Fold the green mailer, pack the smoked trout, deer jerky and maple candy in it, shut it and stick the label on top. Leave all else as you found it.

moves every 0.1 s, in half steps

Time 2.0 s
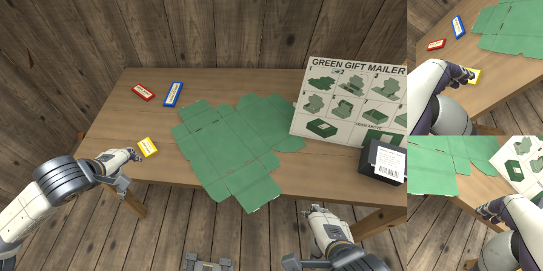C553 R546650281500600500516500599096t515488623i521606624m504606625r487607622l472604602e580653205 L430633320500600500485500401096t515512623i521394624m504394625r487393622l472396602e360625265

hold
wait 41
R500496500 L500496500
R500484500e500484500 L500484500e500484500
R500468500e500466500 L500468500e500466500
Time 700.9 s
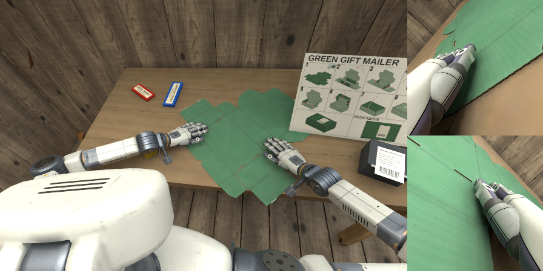C553 R550696357486594531459466585031t555604574i527644596m504654601r482646596l460623585e600628254 L462695386524595519422531445029t555396574i527357598m504347602r482353596l460377585e354649335

Rr500499502 Li500500498
Rm502478519r500499502 Li500499497m500520517
Ri500496504 Li501499496
Li501498495
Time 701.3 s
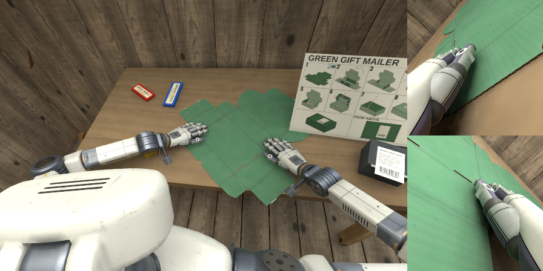C553 R550696357486594531459466584030t555604574i527644597m504654601r482646597l460623585e600628254 L462695386524595519422530445030t555396574i527356596m504347602r482353596l460377585e354649335

Rr500498502 Li501497494m500520518
Li499500500
Rm502478519r500499501 Li499502503
Lm500521519
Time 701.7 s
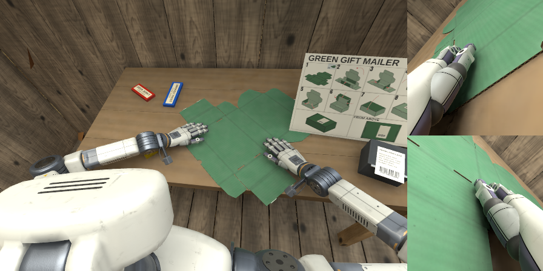C553 R550696357486594531459466585030t555604574i527644597m504654602r482645597l460623585e600628254 L462695385524595519422530445031t555396574i527356594m504345601r482353596l460377585e354649335

Li500502503
Ri501496504m502477519 Li500501502
hold
Li500501502
hold
Rm501478518 Lm500521518
Ri500497504 Li500502502
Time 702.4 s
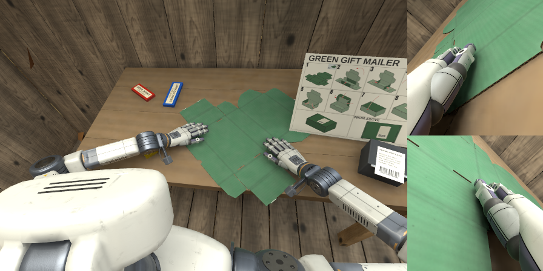C553 R550696357486594532459465584029t555604574i527643597m504653602r482645597l460623585e600628254 L462695385524595519422530445030t555396574i527356596m504346601r482353596l460377585e354649335

Li500502503
Rr500499500 Lm500522519
hold
Ri500497503r500499501
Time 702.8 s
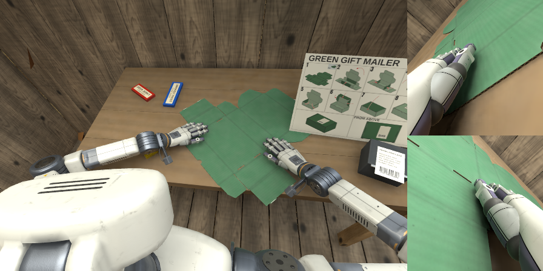C553 R550696357486594531459465584030t555604574i527643597m504653602r482645597l460623585e600628254 L462695386524595519422530445030t555396574i527356597m504346601r482353596l460377585e354649335

Rr500499501
hold
Rr500498502
Rr501497502
Rr501497503 Li500502501
Lm501522519
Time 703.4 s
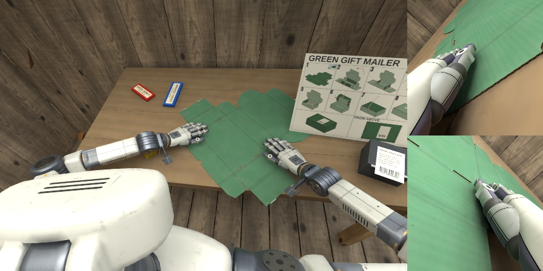C553 R550696357486594532459465584029t555604574i527643597m504653602r483644597l460623585e600628254 L462695386524595519422530445030t555396574i527356597m504346602r482353596l460377585e354649335

Rm501479518r500499501 Li500502501
Rr500499502 Li501501500
Li501501499
Li501501499
Li500500498
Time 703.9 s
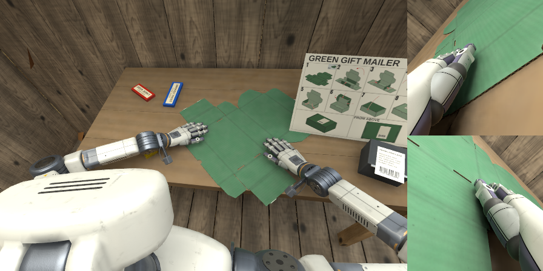C553 R550696357486594532459465584030t555604574i527643597m504653602r483645597l460623585e600628254 L462695386524595519422530445029t555396574i527357598m505347602r482353596l460377585e354649335

Rr500499501 Li500499497
Li500499496m500521517
Li501498495
Rr500499502 Li501497494
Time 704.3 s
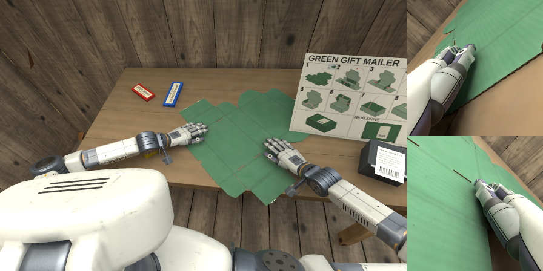C553 R550696357486594532459465584030t555604574i527643597m504653602r483645597l460623585e600628254 L462695386524595519422530445030t555396574i527356594m505346601r482353596l460377585e354649335

Li500500499
Li499500502
Rr500499501 Lm500522519
Rr499500500 Li500502504
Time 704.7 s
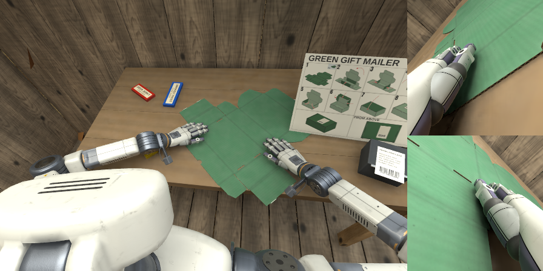C553 R550696357486594531459465584030t555604574i527643597m504653602r482645597l460623585e600628254 L462695386524595519422530445031t555396574i527355594m505346601r482353596l460377585e354649335

Li500502503
Rr500499501 Lm500523519
Rr501500500 Li500500499
Lm500523520
Rr500499501 Li500501500
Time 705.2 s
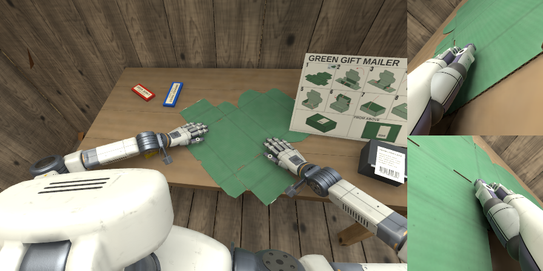C553 R550696357486594531459466584030t555604574i527644597m504654602r482646596l460623585e600628254 L462695386524595519422530445030t555396574i527355595m504346601r482353596l460377585e354649335

Li500501502
Rr500499500
Rr500499501
hold
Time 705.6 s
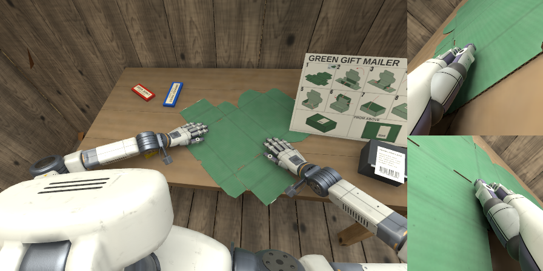C553 R550696357486594531459466584030t555604574i527644597m504654602r482645597l460623585e600628254 L462695386524595519422530445030t555396574i527356596m504346602r482353596l460377585e354649335

Rr500499502 Li500501501
hold
hold
Rr500499500 Li500501500m500523520
Rr500500499
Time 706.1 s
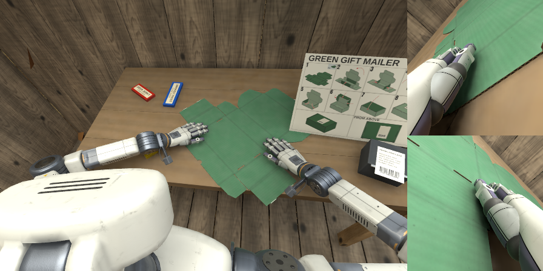C553 R550696357486594531459466584030t555604574i527644597m504654602r482645597l460623585e600628254 L462695386524595519422530445030t555396574i527356596m504346602r482353596l460377585e354649335

Rm502478519r500499501 Li500501501m500524520
Li500500501m500523519
hold
Li500501502m500523519
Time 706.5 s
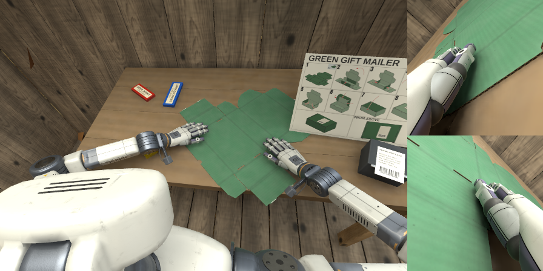C553 R550696357486594531459466584030t555604574i527644597m504654602r482645597l460623585e600628254 L462695386524595519422530445030t555396574i527356596m504347602r482353596l460377585e354649335

Li500501500
Li500502501
Li500504504
Li500500499
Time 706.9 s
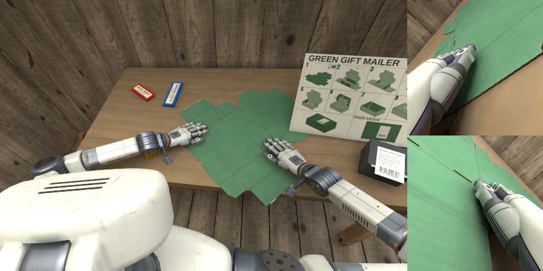C553 R550696357486594531459466584030t555604574i527644597m505654602r482645597l460623585e600628254 L462695386524595519422531445029t555396574i527358598m504347603r482353596l460377585e354649335

Li500500498
Rm501477519 Li500499498m500522518
Li500500498
Rr500498502 Li500500497
Ri499496504 Lm501522517
Li500502499
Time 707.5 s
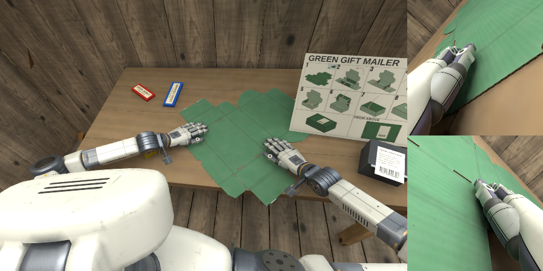C553 R550696357486594532459465584030t555604574i527643597m504653602r482645597l460623585e600628254 L462695386524595519422530445029t555396574i527357596m504347602r482353596l460377585e354649335

Li501498496
Li500499500m500523519
Li500498500m500522519
hold
Li500501503m500524520
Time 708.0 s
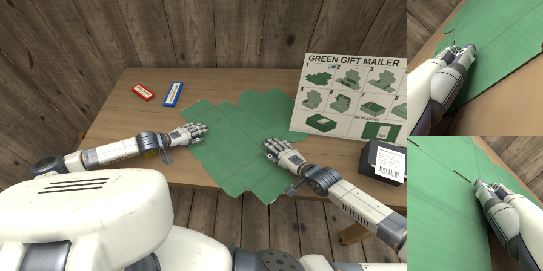C553 R550696357486594532459465584029t555604574i526643597m504653602r482645598l460623585e600628254 L462695386524595519422530445031t555396574i527355594m505346601r482353596l460377585e354649335

Ri500497504m501478519r500499501 Lm500523520
hold
Li500501500
Rr500499502 Lm500524520
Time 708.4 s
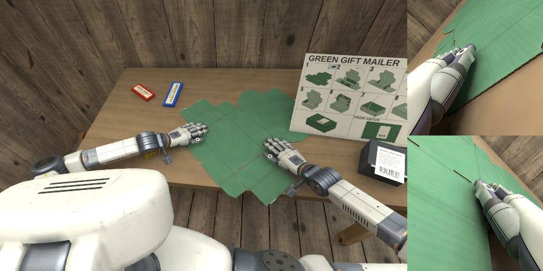C553 R550696357486594532459465584030t555604574i526643597m504653602r482645597l460623585e600628254 L462695385524595519422530445030t555396574i527356596m504346601r482353596l460377585e354649335

Ri500497503 Li500501501
Rm502478518 Li500500499
Lm500523519
hold
Li500500498
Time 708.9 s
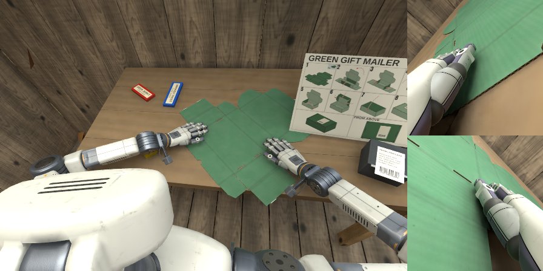C553 R550696357486594532459465584030t555604574i527643597m504653602r482645598l460623585e600628254 L462695386524595519422530445030t555396574i527356597m504347602r482353596l460377585e354649335

Li500500498
Li500500498
Li500499497
Ri501497503 Li501498496
Li501498495
Rr501498501 Li501498495
Li501497494m501522519
Rm501479518r500499500 Li501496493
Rr500499501 Li500496493
Ri500497504r500498502 Li500499498m500523519
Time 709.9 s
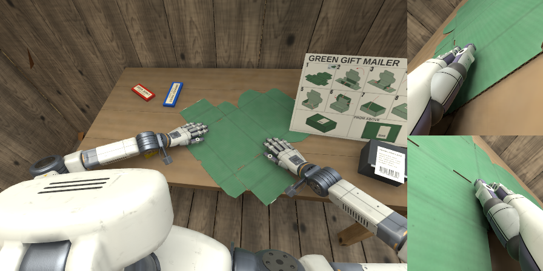C553 R550696357486594532459465584030t555604574i527643597m505653602r483645597l460623585e600628254 L462695385524595519422530445031t555396574i527354594m505346601r482353596l460377585e354649335

Li499500500
hold
Ri500497503 Li500499499m500523519
Ri500498502
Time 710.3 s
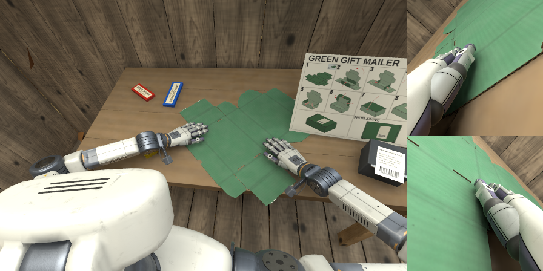C553 R550696357486594532459465584030t555604574i527643597m505653602r483644597l460623585e600628254 L462695386524595519422530445030t555396574i527355596m504347602r482353596l460377585e354649335

Ri500498503
Rr500498503
Ri500498502
Ri499498503
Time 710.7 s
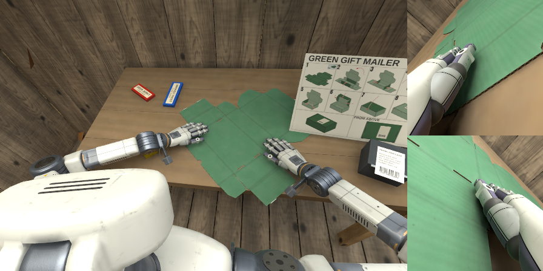C553 R550696357486594532459465584030t555604574i527644597m505653602r483645598l460623585e600628254 L462695385524595519422530445031t555396574i527355595m504347602r482353596l460377585e354649335

Ri499497503r499499501
hold
Ri500498502
hold
Ri500497502
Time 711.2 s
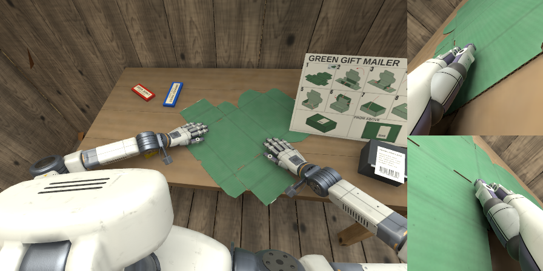C553 R550696357486594532459465584030t555604574i527644597m504653602r482645597l460623585e600628254 L462695386524595519422530445031t555396574i527354595m504347602r482353596l460377585e354649335

Rr500499502
hold
Ri500498502
Ri500499502
hold
